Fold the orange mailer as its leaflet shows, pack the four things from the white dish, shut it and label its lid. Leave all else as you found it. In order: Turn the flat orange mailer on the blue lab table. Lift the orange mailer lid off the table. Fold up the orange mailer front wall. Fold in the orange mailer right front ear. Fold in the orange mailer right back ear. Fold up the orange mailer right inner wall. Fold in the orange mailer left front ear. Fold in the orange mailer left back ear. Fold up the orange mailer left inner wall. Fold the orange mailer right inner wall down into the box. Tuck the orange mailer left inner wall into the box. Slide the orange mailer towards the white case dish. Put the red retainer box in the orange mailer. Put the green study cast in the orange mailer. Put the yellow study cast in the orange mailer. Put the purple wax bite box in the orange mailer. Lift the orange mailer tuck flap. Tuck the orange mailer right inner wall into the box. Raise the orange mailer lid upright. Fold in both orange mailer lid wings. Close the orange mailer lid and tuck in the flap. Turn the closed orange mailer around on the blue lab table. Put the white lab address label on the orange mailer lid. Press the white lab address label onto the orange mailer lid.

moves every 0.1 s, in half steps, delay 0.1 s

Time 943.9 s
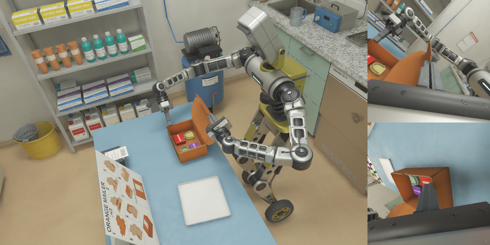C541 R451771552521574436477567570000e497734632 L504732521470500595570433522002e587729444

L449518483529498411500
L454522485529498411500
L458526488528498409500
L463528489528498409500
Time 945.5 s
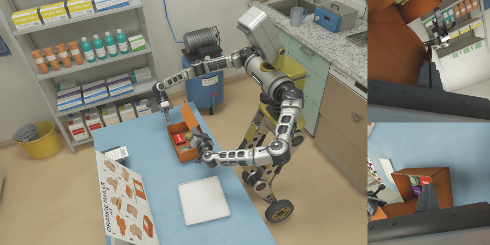C541 R451771552521574436477567570000e497734632 L485743515469500595438424480002e571727449

L508472503471500584500
L511470504473500583500e517502494
L513470504473500583500e517502494
L511476504477500565500e513502495
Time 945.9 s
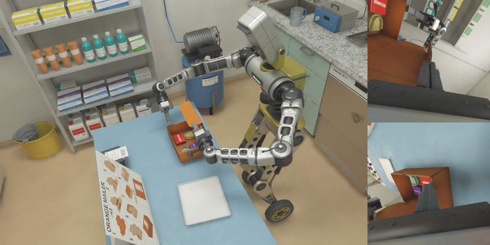C541 R451771552521574436477567570000e497734632 L487738516469500595488401496002e573728448

L505488502489500532500e504500498
hold
hold
hold
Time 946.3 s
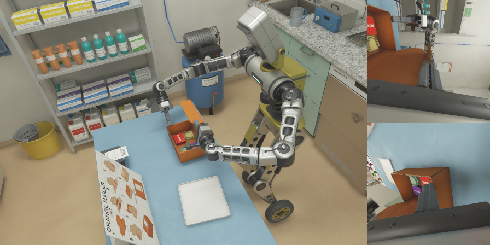C541 R451771552521574436477567570000e497734632 L488734516469500595518402506002e575728447

R500492500 L507502474499500498520
R501476502503500501500 L515502450
R502468513505500504500 L518504439489496496500
R504470529510502511500e500474536 L517508444477494494500
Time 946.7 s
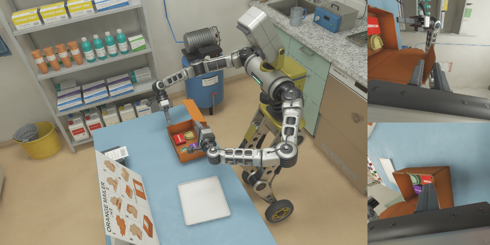C541 R452767553520575437477566572000e496732634 L491735507468503595517402509022e579726445

R505478554517504516500 L513516451457488490500
R508482572524506521500 L510522453442484487500
R509484580528508524500 L509522451436480485500
R511484580528508524500 L509522451435480486500
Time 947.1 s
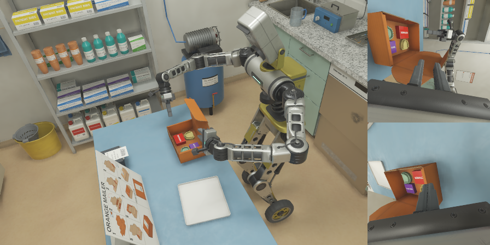C541 R453762567505587450471549582000e499726647 L493739497460541582505412547022e587716442

R515482573528506524500 L513522455435480486500
R522478561528506524500 L515520463434480484500
R538472539528506524500 L521518480434480484500
R551466521529506526500e509466522 L528518497434480484500e487448509
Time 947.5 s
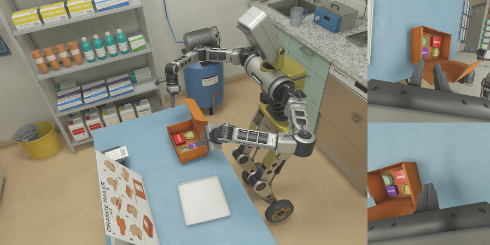C541 R458757580485594469469525592000e503721658 L496743490457578546488445582022e589706443

R560464512529506526500 L530516505435480486500
R564462506528506524500 L530512507435480486500
R563462504528506524500 L531512509435478486500
R558464504525506523500 L530508507437480487500
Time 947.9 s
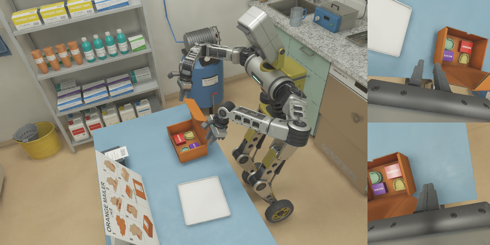C541 R472749582466593490471499596000e503714657 L503746491462593497471491595022e580695447

R538476503515504512500 L520504503462488492500
L507500501487494497500
R502500499502500499500 L502502499499498498500
hold
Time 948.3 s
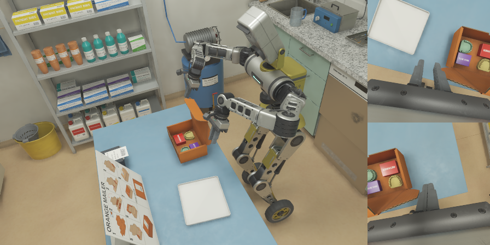C541 R476746583460592497473491596000e501711655 L506746491466592479465509593022e574691451

R502502499 L499500503500500500478
R504502494497500504500 L500500509500500504500
R508500489496498506500 L502500517497500508500
R511500490496498509500 L502500521498500510500e495490507
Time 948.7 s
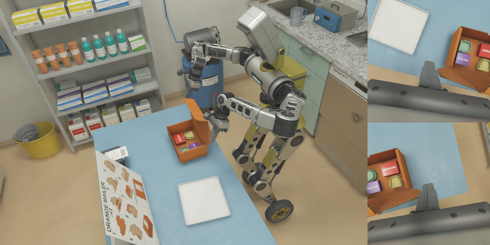C541 R477746582458591497473491596000e501711655 L506746493464591478465509593000e574691451

R510500488496500509500 L499500521498500510500
R507500487498500505500 L497500515
R500500487 L492500511
R492500488497498499500 L487500505503502501500
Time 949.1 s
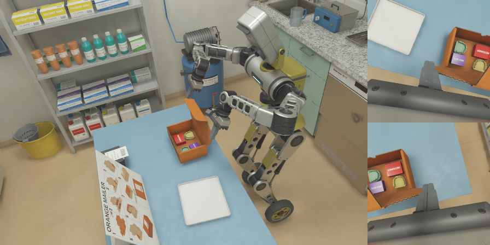C541 R479746579454589495473492596000e501712653 L505746497460589477465508593000e572689453

R485500488495498498500 L480498501
R478498484495496498500 L474498502505504502500
R477498480492496497500 L468498503508506503500
R475498472490494498500 L465498506511506504500
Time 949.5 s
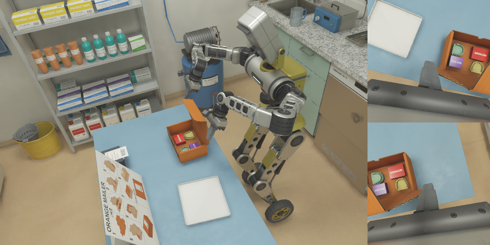C541 R474746577455589491472495596000e500712653 L501746496458589480467505594000e571690453

R477496467489494496500 L463496512511506504500
R480496461487492496500 L460496518513508504500
R483498457484490495500 L460498523516508505500
R489500456482490496500 L464500527517510507500
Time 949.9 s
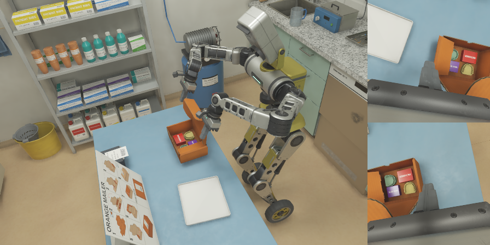C541 R469745570458589481467504594000e499713650 L493745499455589490471496596000e568692453

R493502456482490496500 L469502532517510507500
R501504457481490494500 L474502533517510507500
R502506459481490494500e498508496 L479504533517510507500e496508500
R496512466486490489500 L476512523519508502500
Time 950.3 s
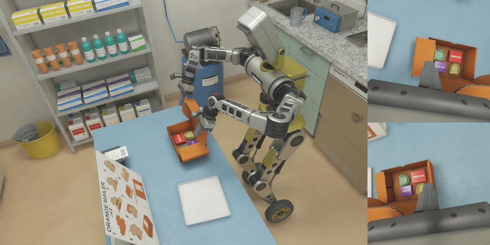C541 R468745562462587469462516591000e499715649 L487745504451587503477484596000e567694453

R486516473489492483500 L472518512519508493500
R473526478493494477500 L466526499520506486500
R463530485494496476500 L462530492519506484500
R462536488497496481500 L462536488513504486500
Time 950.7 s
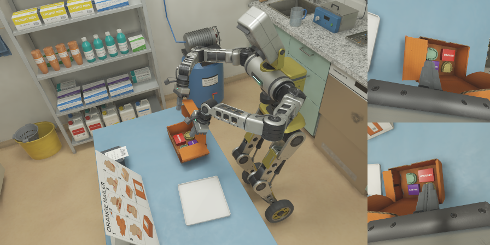C541 R463749556478589460461529587000e497718645 L480750506458589519481471594000e562699455

R465542489501498488500 L466542486508502489500
R469546491502498490500 L471548488504500489500
R472548494504500489500 L476548488502500490500
R483554502513502486500 L486556487497498481500
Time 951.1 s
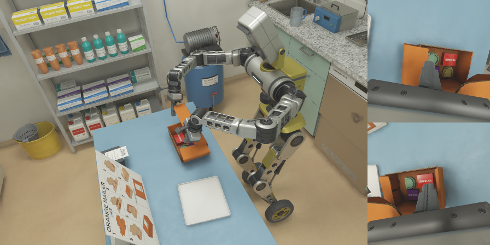C541 R456759555487591461462532587000e496722639 L473759503466591523479468593000e556704458

R492548506521502485500 L495550489492498475500
R499544512529504483500 L507544492486496469500
R505544513532504484500 L513546495485496467500
R505542509521502489500 L510546497489496479500
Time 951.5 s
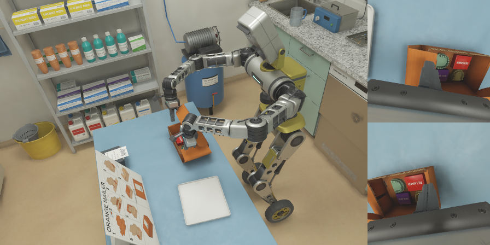C541 R456768557498598479468520593000e494722630 L474768501486598516471480594000e548706465

R505540502512502496500 L506542499493498490500
R504534500 L504538500
R503526496 L501532502
hold
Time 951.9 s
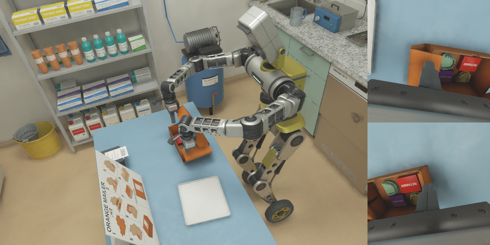C541 R456771558501598482469517593000e494723628 L475770501493599515470483594000e545707467

hold
R494512492493496499500 L495512489498496510526
R487502488480492497500 L493498477504492516500
R486498485468494489500 L494486462514494520500
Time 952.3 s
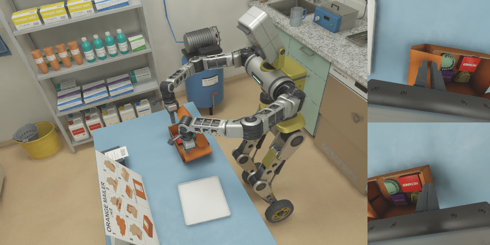C541 R456771557504597478467522592000e494724628 L474770500491598516469482593023e546708467

R491488482460498482500 L499468458528498520500
R495488487464500482500e505516513 L508456462542502521500
R499494489470500486500 L515452468550506524500
R500498491477500489500 L522448473556506523500
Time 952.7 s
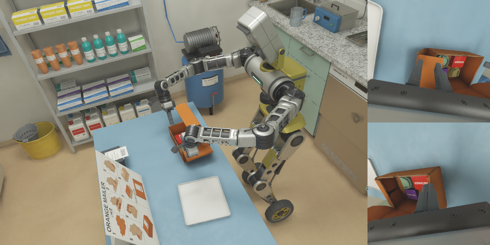C541 R454769553517586452470551581000e495729631 L476762491476587544474451583026e560712454

R501500493480500492500 L527442477561506523500
R502500495481500494500 L529440481562506525500
R502500495482500496500 L531442486562506525500
R503502496487500497500 L537446506562508525500
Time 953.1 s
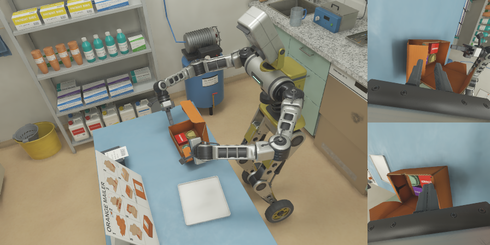C541 R454769552521577440473564572000e497733633 L482749487466553578489416553026e573721447

R501504497 L543452527562508525500e547542487
R500506500 L550458542562508525500e551542490
L549462544558506522500e546542494
L532476528539504514500
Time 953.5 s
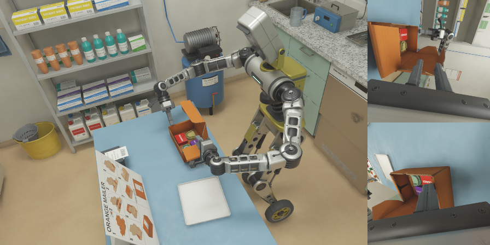C541 R454770551521575438474566571000e497734633 L491741493465513593506402516026e581728445

hold
R500502500
hold
hold
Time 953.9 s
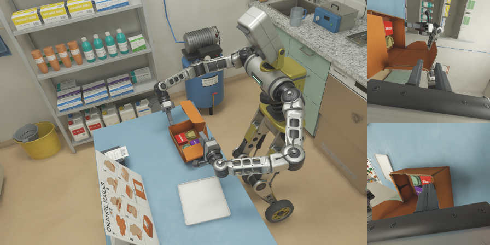C541 R454770551521576438474565571000e497734633 L493739496465501594510401505026e584732445

hold
R502506499500498500500 L496496531495498512500
R501514497 L493492562489498523500
R501516497500498500500 L489494571493498522500
R501522497 L484498562497498513500
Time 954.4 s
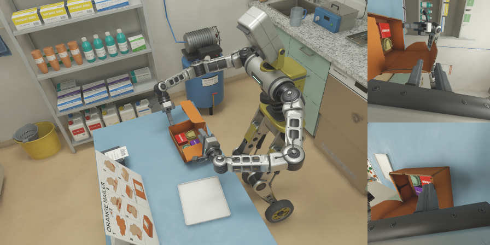C541 R455770551522575438473566570000e497735633 L493737504465501594521403509026e583733446

R501526497 L481502555
R502528499 L481502550498500501500
R502528499 L486502530
L492504515
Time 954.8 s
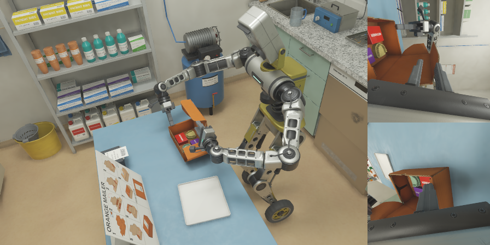C541 R454771552522575437472566570000e497735633 L490737514464501593524404510026e580734447

hold
R504528491
L496504502499500498474
hold
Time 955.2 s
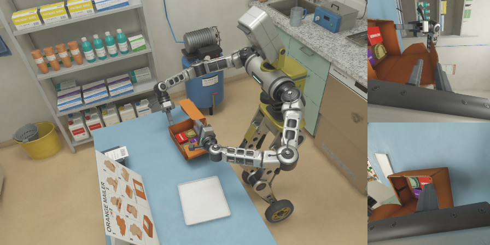C541 R454771552522575438472566570000e497735633 L489737516464501593524404510026e579735447

hold
L496504505
hold
hold
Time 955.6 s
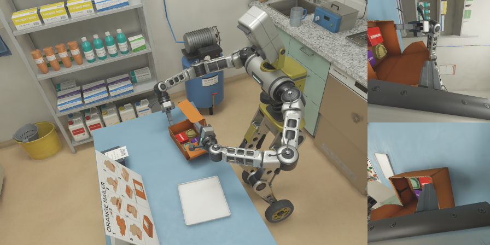C541 R454771552522575438472566570000e497735633 L489737516464501593524403510000e579735447

L500502504499502503500
L525498514492502520500
L553494525484500539500
L566496529480500548500
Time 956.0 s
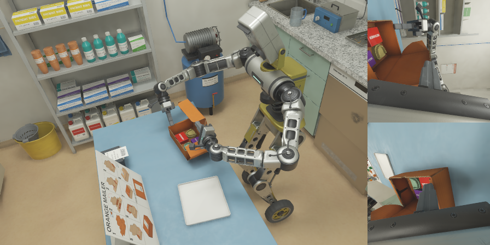C541 R454771552522575438472566570000e497735633 L493736517464501593534407514000e584735446

L569500530479502551500
L569506530479502551500e555494490
R503528496504500498500 L568514528481500550500
L566522525481500550500
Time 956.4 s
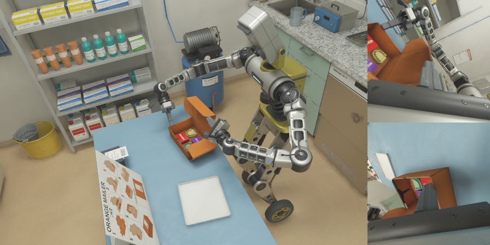C541 R454771551522575437472566569000e497735632 L508736524464501593566429526000e596734444

L565532523480502548500
L560542521480502548500
L555552519480500548500
L552554518480502548500
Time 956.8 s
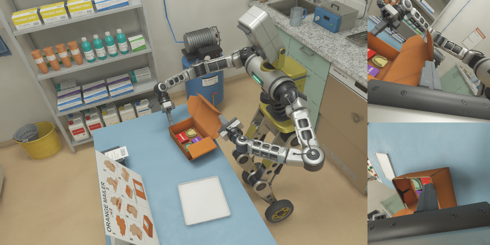C541 R454771551522575437472567569000e497735632 L521741528464501593585458533000e604735444

L549556518481502550500
L543560514481502550500
L538564512481502550500
L532568511481502550500
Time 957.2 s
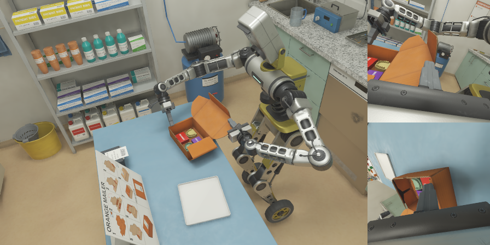C541 R454771551522575437472567569000e497735632 L533755533464501593593502536000e613738445

L527568509482500548500e514522511
L513544504488500529500e507512505
L500510500496500506500
L483468493508500476500
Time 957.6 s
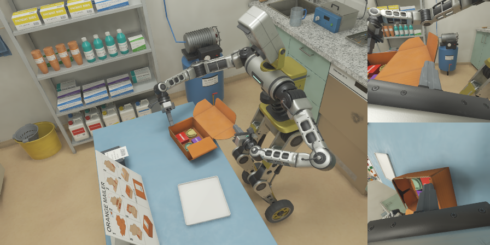C541 R454771551522575437472567569000e497735632 L538765535464501593589530534000e615741447

L469436487517500453500
L459424485523500444500
L456432484521500444500
L470458489513500464500
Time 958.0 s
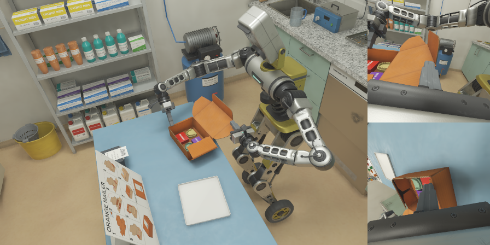C541 R454771551522575437472567569000e497735632 L532752532464501593593496536000e611735444

L487486496
hold
hold
hold
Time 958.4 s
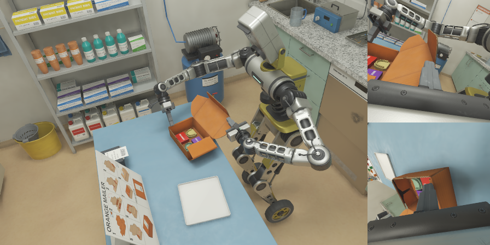C541 R454771551522575437472567569000e497735632 L529749532464501593592485535000e610735444

hold
L495502498
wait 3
L497502499502500499526
hold
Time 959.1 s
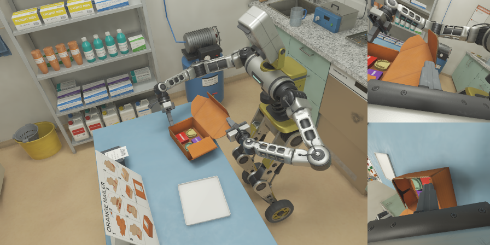C541 R454771551522575437472567569000e497735632 L529749531464501593592485535000e610735444

hold
hold
L504502482
L514502453
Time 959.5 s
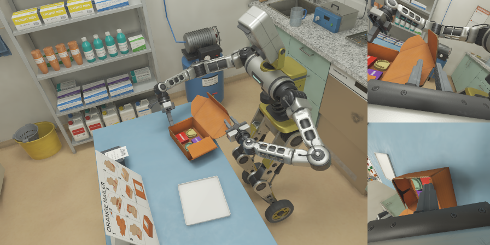C541 R454771551522575437472567569000e497735632 L529749531464501593592484535026e610735444

L513496433502500495500
L498488429505500488500
L470478432510500475500
L439464437516500461500
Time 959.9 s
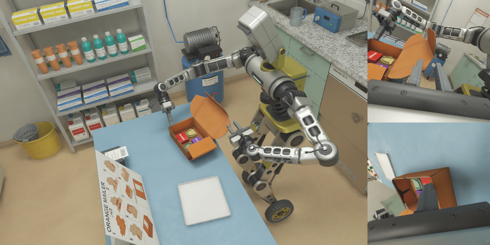C541 R454771551522575437472567569000e497735632 L531748519464501593591480535026e615727443

L420460444519498450500
L414464450519496445500
L411480458516494438500
L409500470510490432500
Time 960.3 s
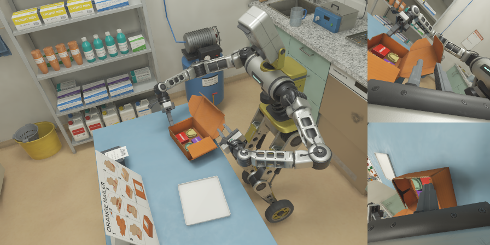C541 R454771551522575437472567569000e497735632 L514739506464502593575442531026e603733443

L408514482506486428500
L410522485503484427500e424488505
L415526492496482430500
L425530498484482438500
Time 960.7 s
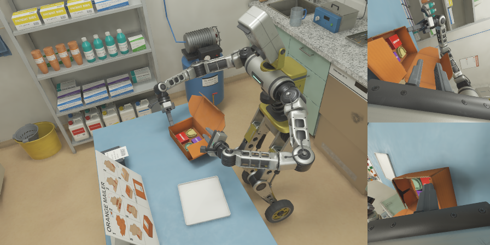C541 R454771551522575437472567569000e497735632 L498741502461517590539414533026e590733444

L440536510467482449500
L454542519448484459500
L463542523436484467500
L467540523433484469500
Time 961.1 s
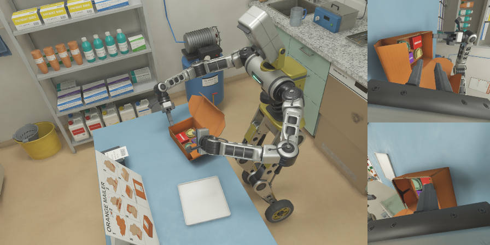C541 R454771551522575437472567569000e497735632 L485748504463552577500417556026e575725447

L470540520433486469500
L471542519433486469500
L476544519433486469500
L483546520433486469500e407448595
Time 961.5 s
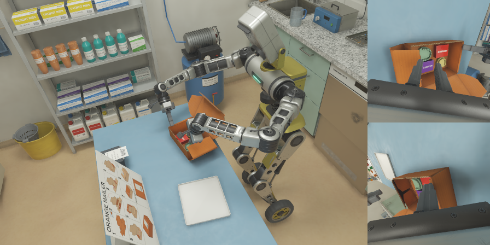C541 R454771551522575437472567569000e497735632 L478758510475592531476463590026e552708460

L489546519435486468500
L491544518434486471500
L493532517448490477500
L496516509474496489500
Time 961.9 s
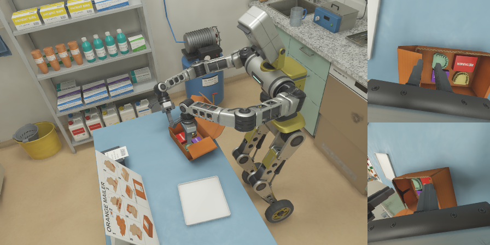C541 R454771551522575437472567569000e497735632 L476766513493599487464510593026e538703479

L498506501
hold
hold
hold
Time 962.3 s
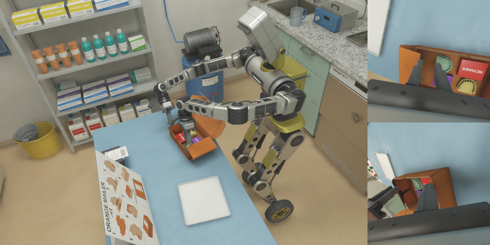C541 R454771551522575437472567569000e497735632 L476768515499597475463522590026e534703486

L504510503506492499474
L510518506508484498500
L513524507508482498500
L511532504508486498500
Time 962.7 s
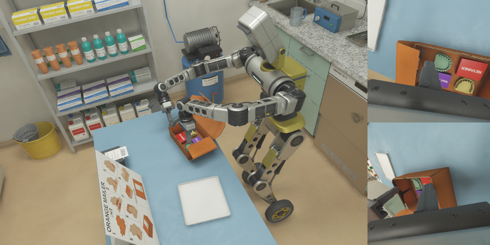C541 R454771551522575437472567569000e497735632 L478770516501598480455519588000e534705485

L511542499
L510552497502498499500
L506556495
L506554495
